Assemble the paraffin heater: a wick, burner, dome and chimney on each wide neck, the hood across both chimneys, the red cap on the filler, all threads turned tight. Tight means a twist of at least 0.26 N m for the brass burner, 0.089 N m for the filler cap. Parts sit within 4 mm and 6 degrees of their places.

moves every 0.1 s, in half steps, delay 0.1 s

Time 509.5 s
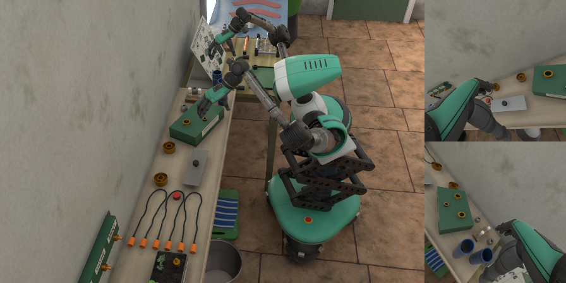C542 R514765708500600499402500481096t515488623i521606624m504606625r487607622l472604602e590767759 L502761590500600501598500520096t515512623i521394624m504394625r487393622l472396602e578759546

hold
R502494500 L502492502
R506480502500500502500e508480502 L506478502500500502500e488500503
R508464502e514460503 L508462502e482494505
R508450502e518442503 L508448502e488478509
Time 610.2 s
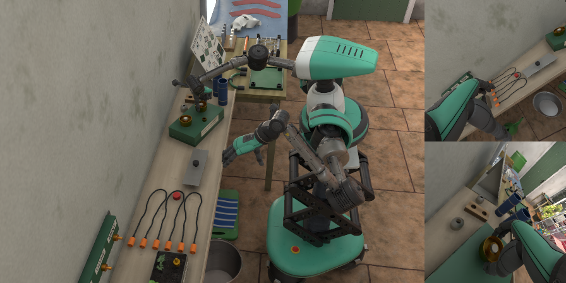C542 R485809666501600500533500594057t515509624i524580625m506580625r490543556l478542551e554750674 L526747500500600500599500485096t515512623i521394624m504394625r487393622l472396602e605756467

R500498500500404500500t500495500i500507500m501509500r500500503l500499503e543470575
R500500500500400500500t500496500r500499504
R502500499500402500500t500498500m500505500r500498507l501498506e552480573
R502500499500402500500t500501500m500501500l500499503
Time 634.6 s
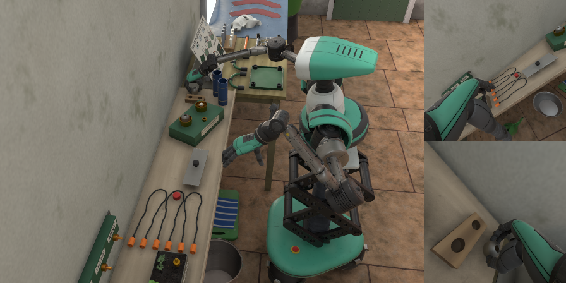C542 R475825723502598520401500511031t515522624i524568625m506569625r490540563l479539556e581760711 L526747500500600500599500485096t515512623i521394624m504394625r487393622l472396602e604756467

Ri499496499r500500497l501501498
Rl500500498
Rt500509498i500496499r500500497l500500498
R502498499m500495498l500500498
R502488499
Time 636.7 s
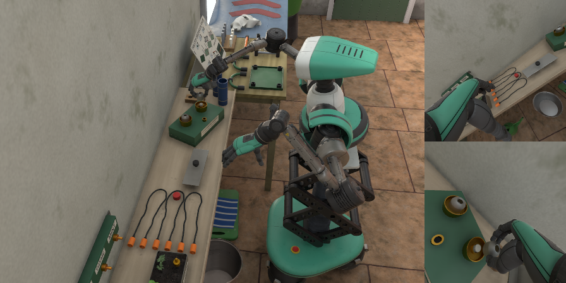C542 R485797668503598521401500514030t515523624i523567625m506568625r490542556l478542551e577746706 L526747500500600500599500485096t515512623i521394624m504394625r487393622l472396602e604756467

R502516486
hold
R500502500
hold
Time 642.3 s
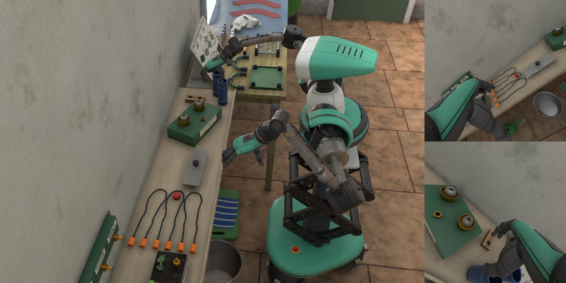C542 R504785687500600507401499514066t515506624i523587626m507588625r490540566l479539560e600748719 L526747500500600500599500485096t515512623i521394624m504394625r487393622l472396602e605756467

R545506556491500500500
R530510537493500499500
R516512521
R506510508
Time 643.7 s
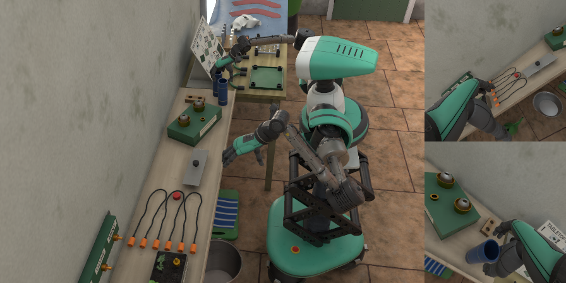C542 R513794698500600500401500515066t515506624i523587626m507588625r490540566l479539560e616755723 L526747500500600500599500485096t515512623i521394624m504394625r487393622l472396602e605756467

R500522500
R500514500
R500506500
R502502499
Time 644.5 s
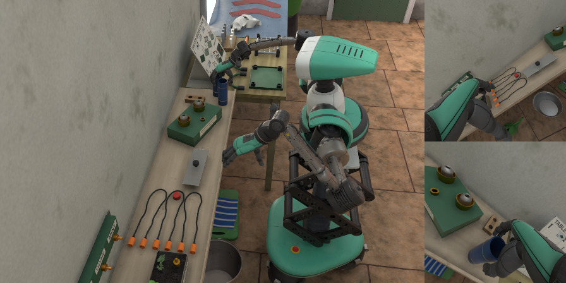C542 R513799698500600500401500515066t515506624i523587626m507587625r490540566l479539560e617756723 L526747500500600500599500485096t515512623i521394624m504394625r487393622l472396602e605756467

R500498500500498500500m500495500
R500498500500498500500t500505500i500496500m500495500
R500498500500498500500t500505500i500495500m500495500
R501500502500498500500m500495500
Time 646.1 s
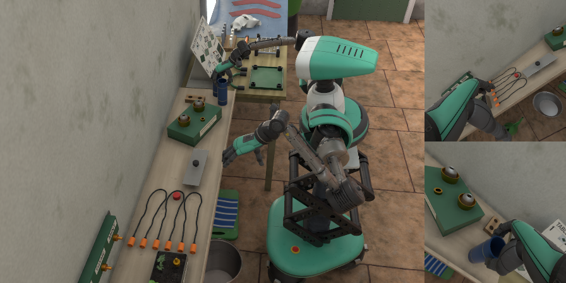C542 R513799698500600500401500511042t516518624i525574625m507576625r490540561l479540555e617756723 L526747500500600500599500485096t515512623i521394624m504394625r487393622l472396602e605756467

hold
R500498500r500501497l500500498
R500486500
R499470498
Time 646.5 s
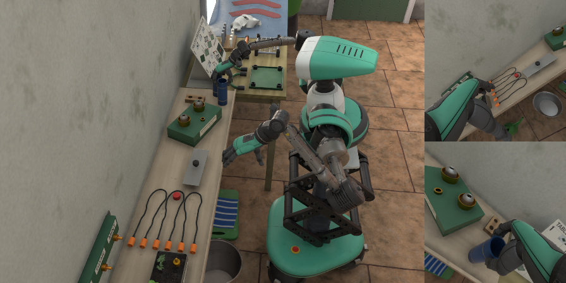C542 R513799698501600500401501511042t515518624i525574625m507576625r491540558l479540553e617756723 L526747500500600500599500485096t515512623i521394624m504394625r487393622l472396602e605756467

R492444493t505542485r499501499l500501499
R485422485500502500500
R472414471e455468492
R458416455500502500500r500502499l500501499e439460486 Le498500501
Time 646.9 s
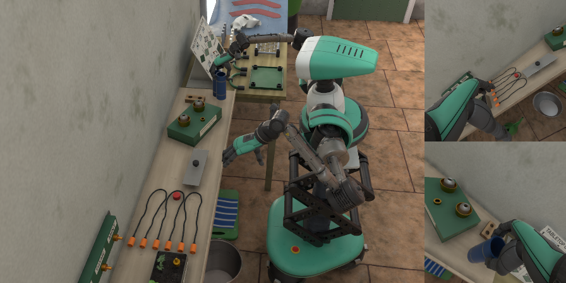C542 R509784694501600500401501511042t516518624i525574625m507576625r490541557l478541552e611752722 L526747500500600500599500485096t515512623i521394624m504394625r487393622l472396602e605756467

R446424443501502502500e427458478
R439442433e419464471
R431452428501502502500e415462462
R430468426500504500500e413466453
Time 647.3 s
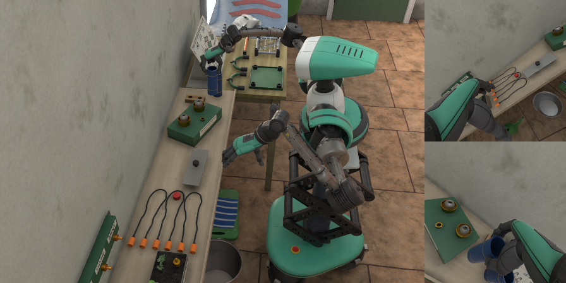C542 R498772683500600500401500512042t516518624i525574625m507576625r490543556l478542551e599745718 L526747500500600500599500485096t515512623i521394624m504394625r487393622l472396602e604756467

R435482428e424474453
R442496434e436480454
R456516452501502502500
R472530473
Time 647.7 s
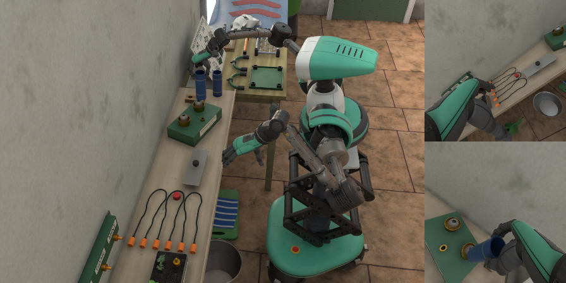C542 R485769668501600500401501514042t516518624i525574625m507576625r490543556l478542551e582739708 L526747500500600500599500485096t515512623i521394624m504394625r487393622l472396602e604756467

R489530490
R498520496
R503510501
hold
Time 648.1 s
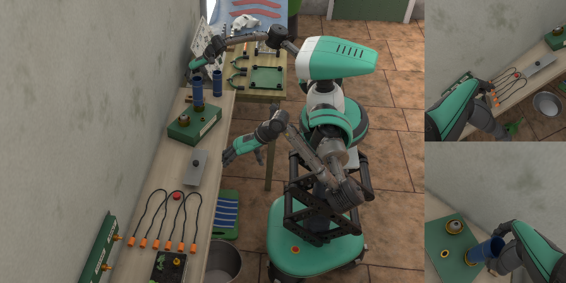C542 R482775665500600500401500515042t516518624i525574625m507576625r490543556l478542551e578741706 L526747500500600500599500485096t515512623i521394624m504394625r487393622l472396602e604756467

hold
hold
hold
R501500497
R502504495504500498500
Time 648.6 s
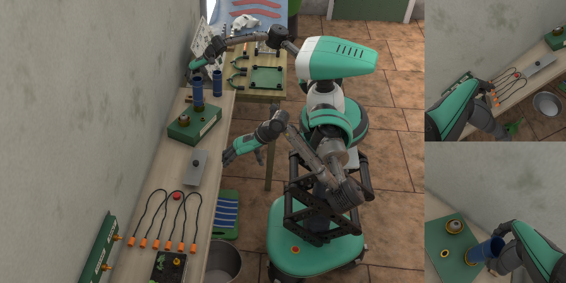C542 R482775665500600500401500515042t516518624i525574625m507576625r490543556l478542551e578741706 L526747500500600500599500485096t515512623i521394624m504394625r487393622l472396602e604756467

R502506495
R501506497
R502508499
R503510501
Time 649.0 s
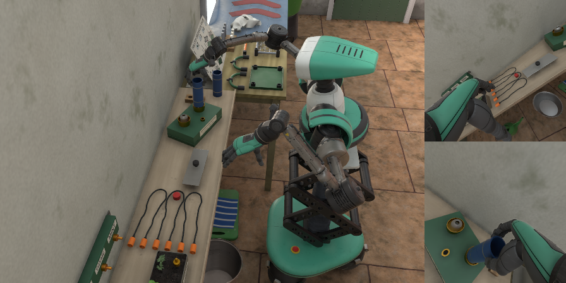C542 R482776665501600502401501515042t516518624i525574625m507576625r490543556l478542551e578741705 L526747500500600500599500485096t515512623i521394624m504394625r487393622l472396602e604756467

R501510502
R500510500
R500510500
R500510500
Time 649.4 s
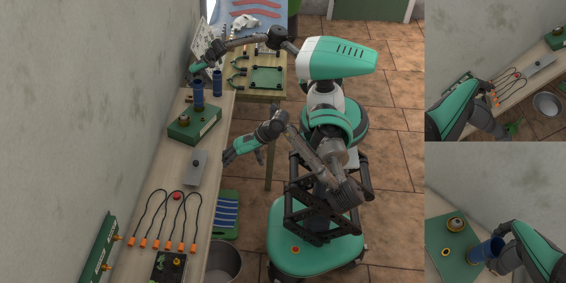C542 R482778665501600502401501515042t516518624i525574625m507576625r490543556l478542551e578742706 L526747500500600500599500485096t515512623i521394624m504394625r487393622l472396602e604756467

R500510500
R500510500
R502512499t506542485i496478494m499477492
R500516500
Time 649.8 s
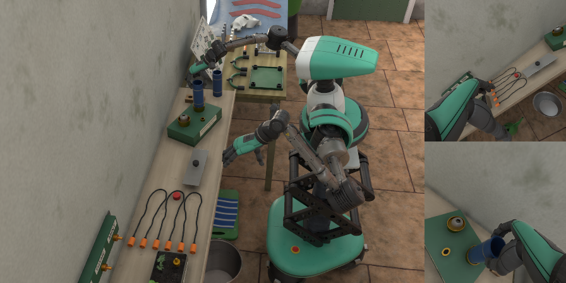C542 R483780665500600502401500515042t516518624i524574625m507576625r490543556l478542551e578742706 L526747500500600500599501485096t515512623i521394624m504394625r487393622l472396602e604756467

R500520500
R500524500
R498500501500500500500
Rt503542485i498478494m499478493
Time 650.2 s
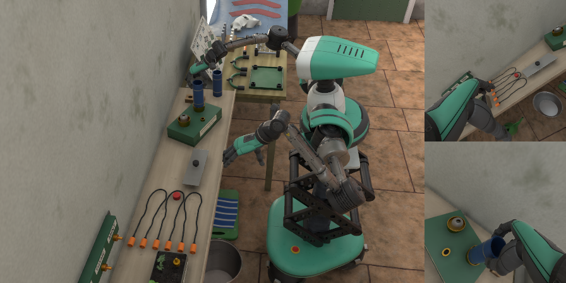C542 R483779665500600502401500515042t516518624i523574625m507576625r490543556l478542551e578743706 L527747500500600500599500485096t515512623i521394624m504394625r487393622l472396602e604756467

hold
hold
hold
hold
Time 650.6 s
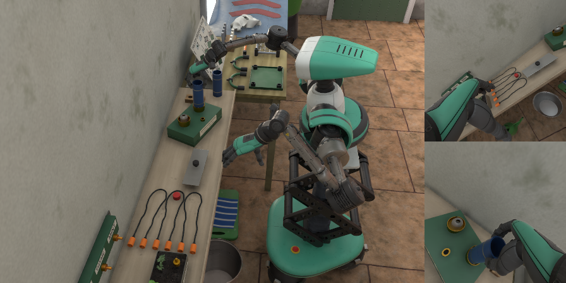C542 R482779665500600502401500515042t516518624i523574625m507576625r490543556l478542551e578743706 L526747500500600500599500485096t515512623i521394624m504394625r487393622l472396602e604756467

R500500500502498499500t503537488i498481495m499481494
Rt501516497i499492499m499492498
R500498500t500499500i500501500m501500500
R500498500500498500500t500499500m501501500
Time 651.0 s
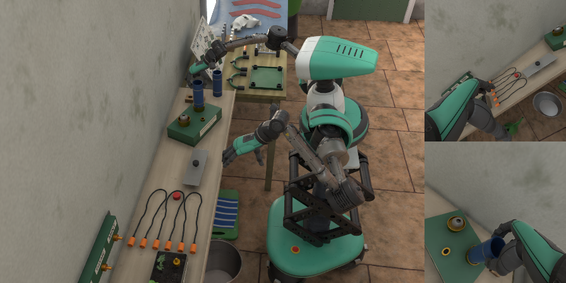C542 R482779665501600502401500514044t516516624i523575626m506576625r490543556l478542551e578743706 L526747500500600500599500485096t515512623i521394624m504394625r487393622l472396602e604756467

Rt500499500i500502500m501502500
Rt500499500i500502500m500502500
Rt500496500i500504500m500504500
Rt500490500i500509500m499509500r500499502l500499501
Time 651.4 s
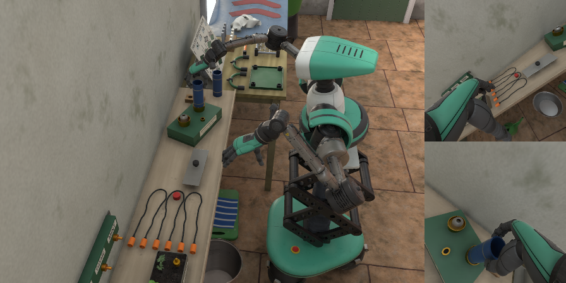C542 R482779665501600502401500513049t516514624i523577626m507579625r490543556l478542551e578743706 L526747500500600500599500485096t515512623i521394624m504394625r487393622l472396602e604756467

Ri500510500m499510500r500498506l501498505
Rt500495500i500506500m499506500r500498504l500498504
Rm500501500r500497504l501498506
R503496501r500499505
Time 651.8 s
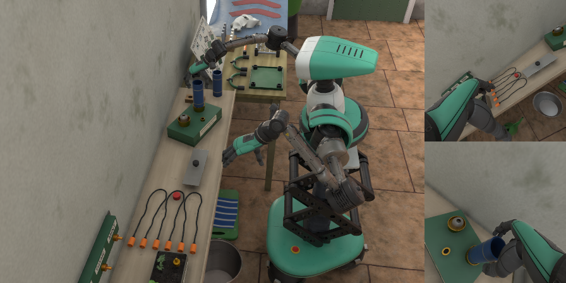C542 R482779665501600502401500513067t515506625i524587626m506588625r490541561l478540555e578743706 L526747500500600500599500485096t515512623i521394624m504394625r487393622l472396602e604756467

R503486501t500501500l501500504
R501472502l500500502
R502458504r500500502
R507454515502498499500r500500501
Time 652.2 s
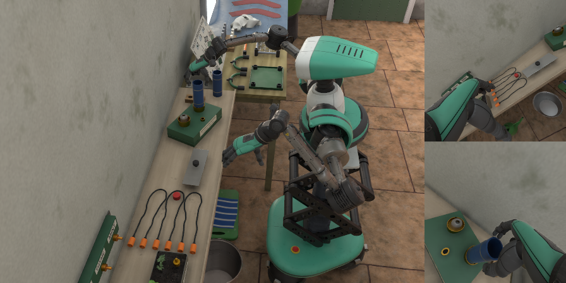C542 R483774665501600502401500513066t515506624i524587626m506587625r490540565l479539559e578741706 L526747500500600500599500485096t515512623i521394624m504394625r487393622l472396602e604756467

R519462542504496500500
R530476568506494499500
R539492588508494499500e554508537
R543502595508494499500e561510538
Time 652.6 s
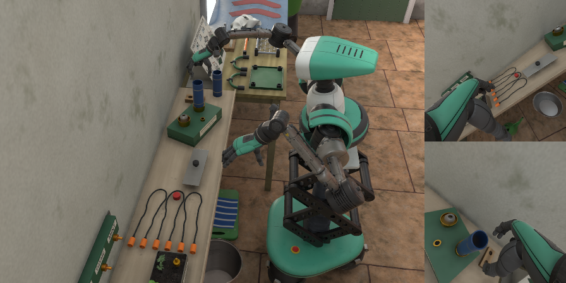C542 R489769678501600507400500509066t516506624i524587626m506587625r490540566l478539559e586741711 L526747500500600500599500485096t515512623i521394624m504394625r487393622l472396602e604756467

R543508597508494499500e562516536
R543514595508492499500e563522533
R542524593510492498500
R541530591509492500500
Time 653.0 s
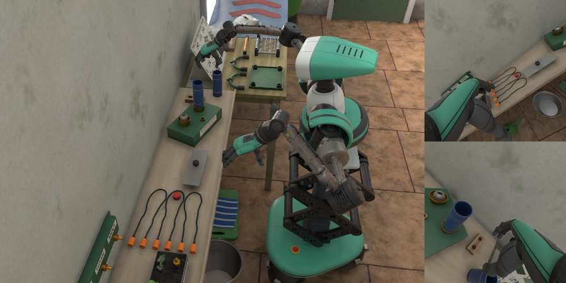C542 R497771697501599512400500505066t515506624i524587626m506587625r490540566l478539559e596744717 L526747500500600500599500485096t515512623i521394624m504394625r487393622l472396602e604756467

R540540585509494500500
R535546574508494499500
R524550553506494499500
R515548533504496500500
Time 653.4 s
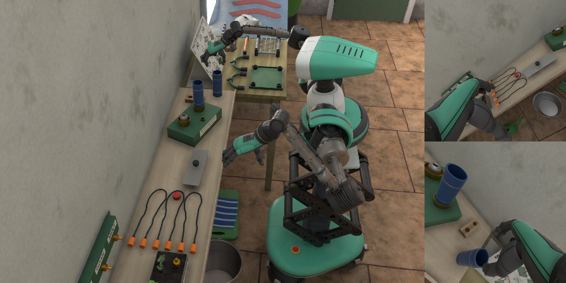C542 R505780714500598518400500500066t515506624i524587626m506587625r490540566l478539559e608751721 L526747500500600500599500485096t515512623i521394624m504394625r487393622l472396602e604756467

R507536516504498500500
R502522505
hold
R500502500
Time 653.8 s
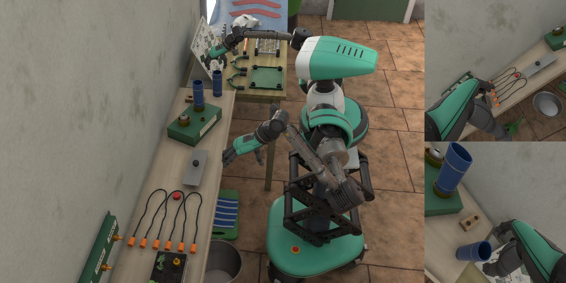C542 R506787717499598521400500498066t516506624i524587626m506587625r490540566l478539559e612753722 L526747500500600500599500485096t515512623i521394624m504394625r487393622l472396602e604756467

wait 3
R502508499
R502518499
R500534500
R500544500
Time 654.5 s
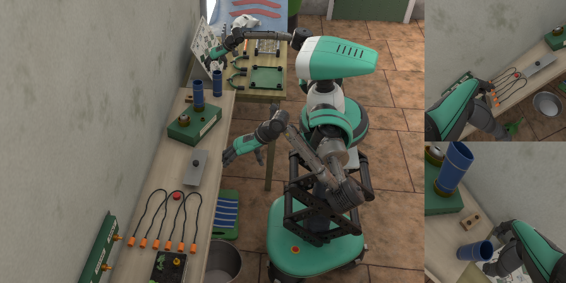C542 R506789717499598521400500498066t515506624i524587626m506587625r490540566l478539559e613754722 L526747500500600500599500485096t515512623i521394624m504394625r487393622l472396602e604756467

R500542500
R500534500
R500522500
R502514499
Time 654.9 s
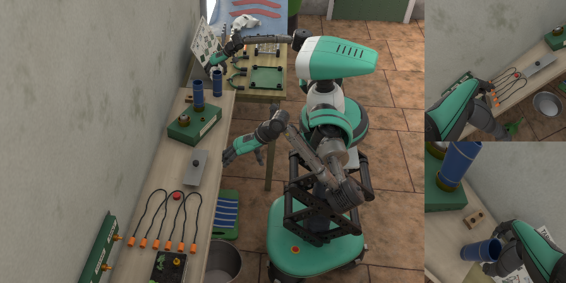C542 R506797717500598521400500498066t516506624i524587626m506587625r490540566l478539559e613756723 L526747500500600500599500485096t515512623i521394624m504394625r487393622l472396602e604756467

R502506499500498500500
hold
hold
Rt499502500i500498500m500497500
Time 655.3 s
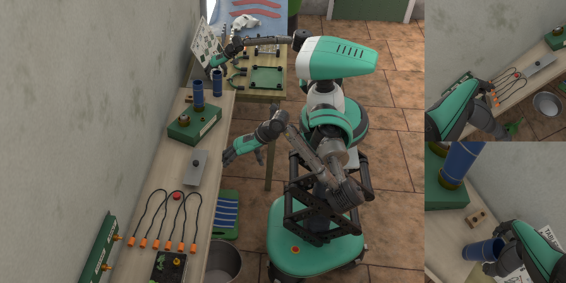C542 R506799717499598521400500497066t515506624i524587626m506587625r490540566l478539559e614756723 L526747500500600500599500485096t515512623i521394624m504394625r487393622l472396602e604756467

Rt499505500i500496500m500495500
R500498500500498500500i500496500m500495500
Rt500504500i500496500m500495500
R501500502500498500500t500504500i500495500m500495500
R501500502500496500500t500504500i500495500m500495500
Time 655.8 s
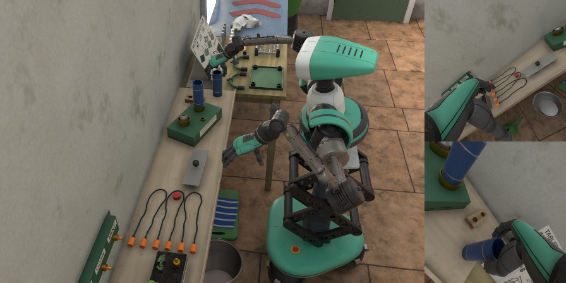C542 R506799717499598521400500496056t515511625i523583626m506582625r490540566l478539559e614756723 L526747500500600500599500485096t515512623i521394624m504394625r487393622l472396602e604756467

R500500500t500504500i500495500m500495500
R500500500500498500500t500504500i500495500m500495500
Rt500499500i500495500m500499500
Ri500498500
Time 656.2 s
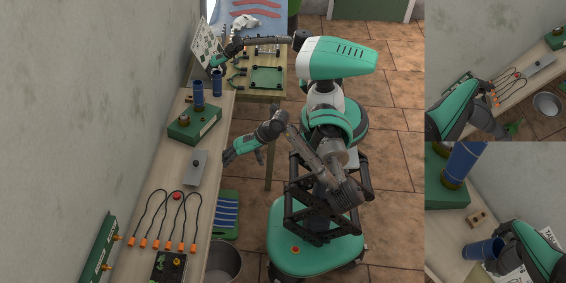C542 R506799718499598521400500494047t515514625i524576626m506576626r490540566l478539559e614756723 L526747500500600500599500485096t515512623i521394624m504394625r487393622l472396602e604756467

Rt501516498i499493499m500493498r500501499l500500499
Rt503534492i499486497m499485495r500500497l501500497
Rt504544486i498480495m499480493
Ri498479494m499480493r500500497
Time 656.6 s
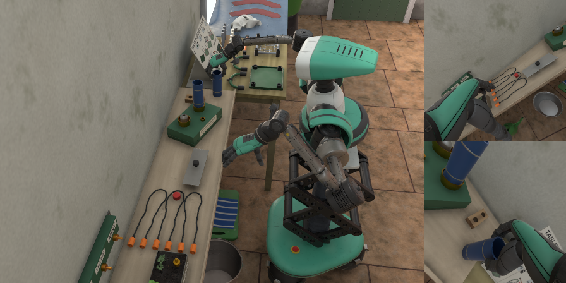C542 R506799718499598521400500494044t515516624i524575626m506575625r490540564l479539558e614756723 L526747500500600500599500485096t515512623i521394624m504394625r487393622l472396602e604756467

R500498500500498500500t504542485i498477493m500477492r500500497l501501497
Rr500500497
Ri497478494r500500497
Rr500500497l500500498
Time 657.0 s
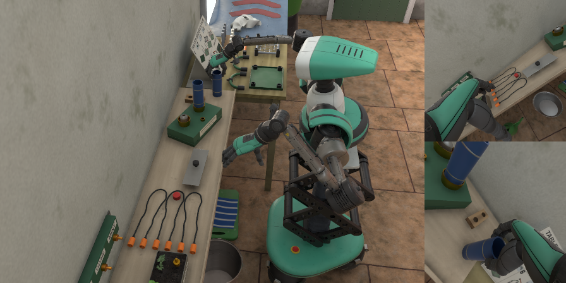C542 R506799718499598521400500493043t515517624i525574625m506575625r490540560l479540554e614756723 L526747500500600500599500485096t515512623i521394624m504394625r487393622l472396602e604756467

hold
hold
Rt504543485r500501498l500501499
R497494497
R491486495
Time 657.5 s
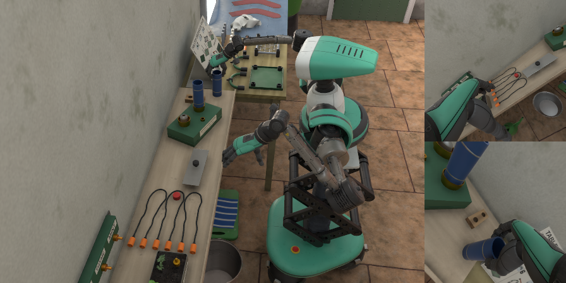C542 R506799718499598521400500493043t515517624i524574625m506575625r491540558l479540552e614756723 L526747500500600500599500485096t515512623i521394624m504394625r487393622l472396602e604756467

R474472492r499501499l500501499e474486496
R453458484e449476490
R435446472500502500500e431470483
R427440460t503543485r500502499
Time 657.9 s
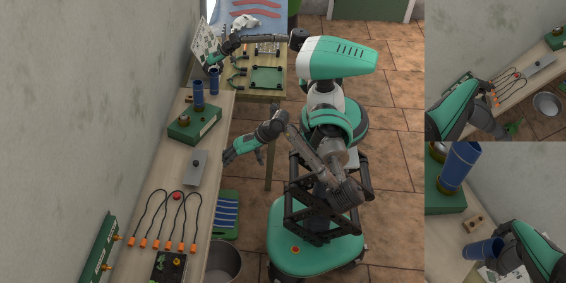C542 R499793715499598520400500493043t515517625i524574625m506575625r490541556l478542551e604752721 L526747500500600500599500485096t515512623i521394624m504394625r487393622l472396602e605756467

R427440449
R430442442
R436444435501502502500
R440448426
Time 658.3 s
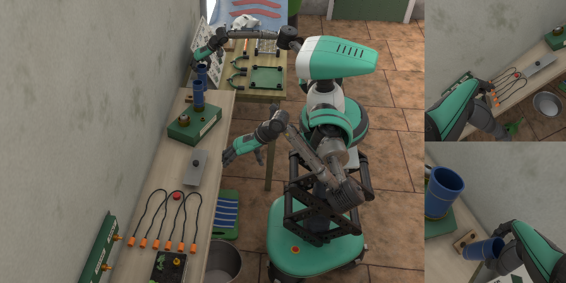C542 R483780704499598520400500494043t515517624i524574625m506575625r490543556l478542551e587746713 L526747500500600500599500485096t515512623i521394624m504394625r487393622l472396602e605756467

R446454419e434468451
R450458413e441468446
R456464408501502502500e444472444
R464470404e450476443
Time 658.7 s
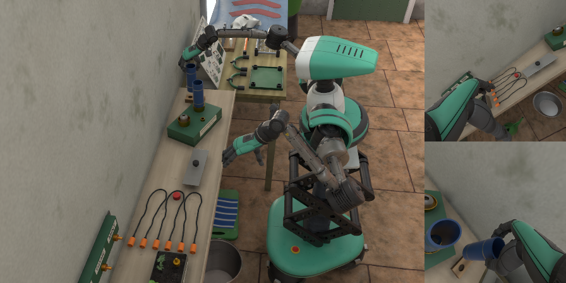C542 R471771686499598520400500495043t515517624i524574625m506575625r490543556l478542551e573739701 L526747500500600500599500485096t515512623i521394624m504394625r487393622l472396602e605756467

R471476401500502500500
R476482397
R481490394
R487498394501502502500
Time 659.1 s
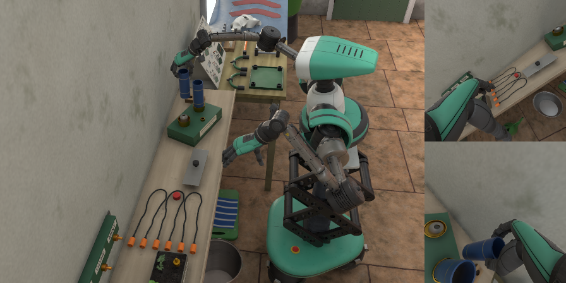C542 R465766664500598520400501496043t515517624i524574625m506575625r490543556l478542551e564736688 L526747500500600500599500485096t515512623i521394624m504394625r487393622l472396602e604756467

R494506398e474488446
R499514404
R505520423
R507528447
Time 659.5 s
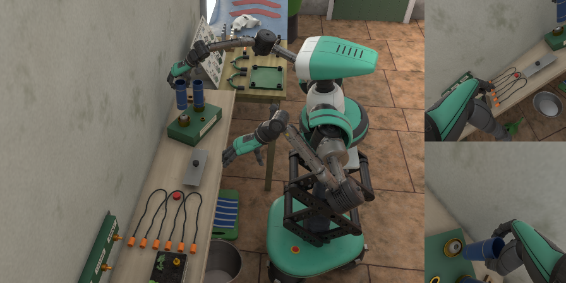C542 R464768643499598521400500497043t515517624i524574625m506575625r490543556l478542551e559735678 L526747500500600500599500485096t515512623i521394624m504394625r487393622l472396602e604756467

R505528472
R503524488
R502516499
hold
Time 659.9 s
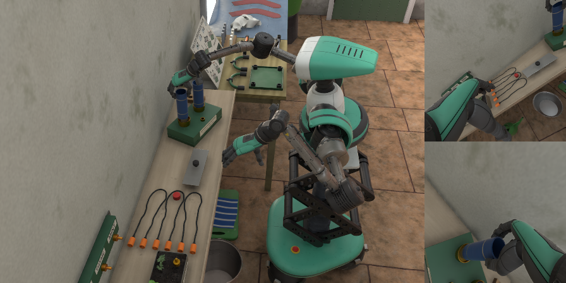C542 R465774637499598521400500498043t515517624i524574625m506575625r490543556l478542551e558737677 L526747500500600500599500485096t515512623i521394624m504394625r487393622l472396602e604756467

hold
hold
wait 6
R502498499499500498500
R505502498
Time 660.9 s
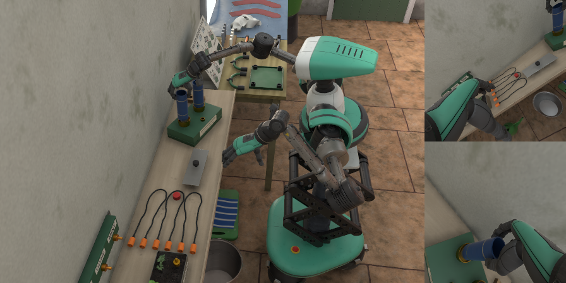C542 R465775637499598521400500497043t515517624i524574625m506575625r490543556l478542551e558737678 L526747500500600500599500485096t515512623i521394624m504394625r487393622l472396602e604756467

R505506498497500499500
R502508499
R500508500
R500508500
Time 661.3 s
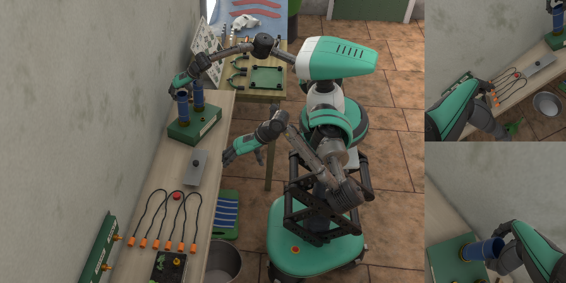C542 R465776637500598519400501498043t515517624i524574625m506575625r490543556l478542551e558738678 L526747500500600500599500485096t515512623i521394624m504394625r487393622l472396602e604756467

R501508502
R503510501
R502510499
R500510500
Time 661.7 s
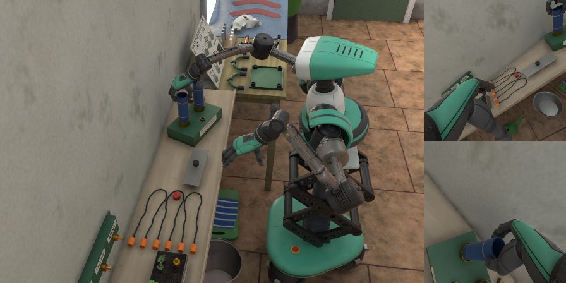C542 R465778637500598519400501498043t515517624i524574625m506575625r490543556l478542551e558739679 L526747500500600500599500485096t515512623i521394624m504394625r487393622l472396602e604756467

R500512500
R500512500
R500512500
R500516500e499496498
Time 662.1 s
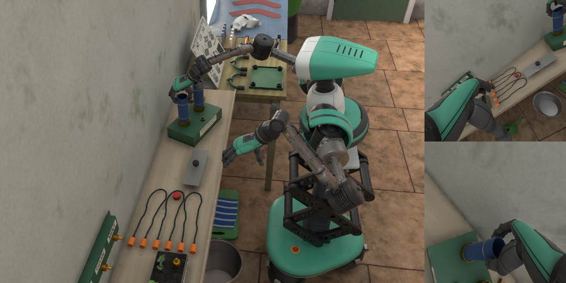C542 R465780637500598519400500498043t514517624i524574625m506575625r490543556l478542551e558739679 L526747500500600500599500485096t515512623i521394624m504394625r487393622l472396602e604756467

R500520500
R501524502
R498502501500500500500
R498500501501500497500
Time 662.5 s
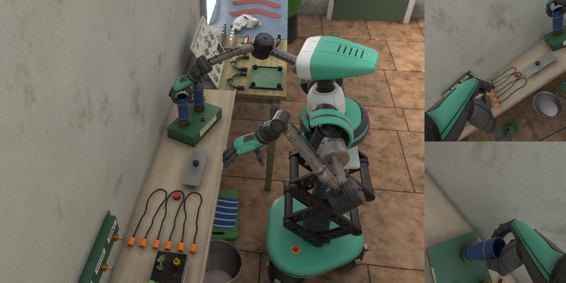C542 R465780637499598519400499498043t512517624i523574625m506575625r490543556l478542551e558738679 L527747500499600500599501485096t515512623i521394624m504394625r487393622l472396602e604756467

hold
hold
hold
hold
